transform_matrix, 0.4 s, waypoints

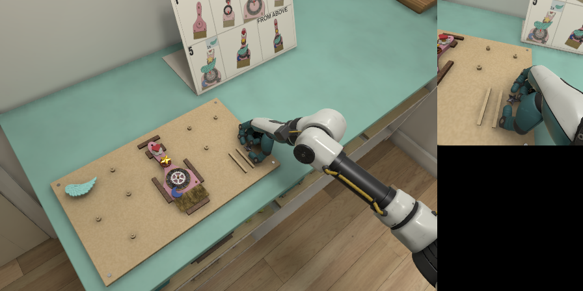R 520 -492 -2, 16 42 -89, 93 -37 0, 15, tips 17 25 107, 17 68 107, 6 43 74, -10 40 66, -21 39 59. Base. Camera 343 -71 670, 29 -48 -83, -76 -64 10
matrix: 0.335 0.928 0.164 0.520 0.830 -0.373 0.415 -0.492 0.446 -0.003 -0.895 -0.002; gripper: 0.015; thumb: 0.017 0.025 0.107; index: 0.017 0.068 0.107; middle: 0.006 0.043 0.074; ring: -0.010 0.040 0.066; little: -0.021 0.039 0.059
base: 0.000 0.000 0.000

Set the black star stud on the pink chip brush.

gripper: 0.007; thumb: 0.017 0.030 0.107; index: 0.017 0.060 0.108; middle: 0.006 0.043 0.075; ring: -0.010 0.040 0.065; little: -0.022 0.040 0.058
base: 0.000 0.001 0.000
